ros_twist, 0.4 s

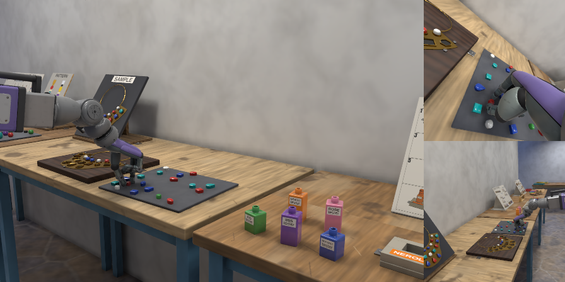R 676 -117 23, -1 0 -100, 93 -36 0, 0, tips 15 37 122, 16 63 122, 7 35 82, -8 31 74, -18 32 67. Base. Camera -114 -868 363, 84 51 -21, 52 -86 0

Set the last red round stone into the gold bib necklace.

twist: {linear: {x: 0.001, y: 0.003, z: 0.042}, angular: {x: 0.00, y: 0.00, z: 0.00}}
gripper: {position: 0.000}
thumb: {thumb_x: 0.000, thumb_y: 0.000, thumb_z: 0.000}
index: {index_x: 0.000, index_y: 0.000, index_z: 0.000}
middle: {middle_x: 0.000, middle_y: 0.000, middle_z: 0.000}
ring: {ring_x: 0.000, ring_y: 0.000, ring_z: 0.000}
little: {little_x: 0.000, little_y: 0.000, little_z: 0.000}
cmd_vel: {linear: {x: 0.000, y: 0.000}, angular: {z: 0.000}}
